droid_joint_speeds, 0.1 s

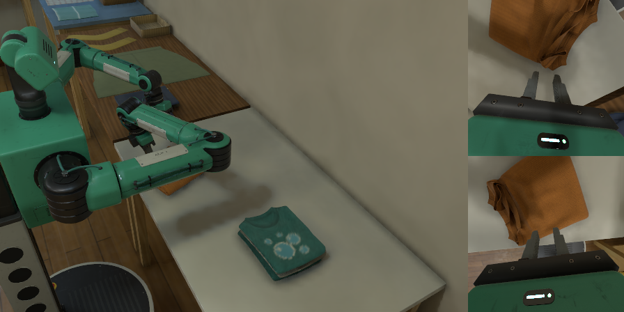R joints 89 1 -93 115 -104 95 -70, 386 102 113, 23 -4 -97, 7 -100 6, 28. L joints 88 65 -93 123 90 -69 -88, 494 241 106, 9 -29 -95, -56 78 -29, 28. Torso joints 584. Base. Camera 43 -1064 1045, 41 68 -61, 87 -49 4

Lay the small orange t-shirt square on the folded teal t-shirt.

[-0.11, 0.39, 0.13, 0.06, 0.08, -0.12, 0.19, 0.68, 0.03, -0.07, 0.02, -0.05, 0.03, -0.12, 0.56, 0.67, 0.000, 0.000, 0.000, 0.00]
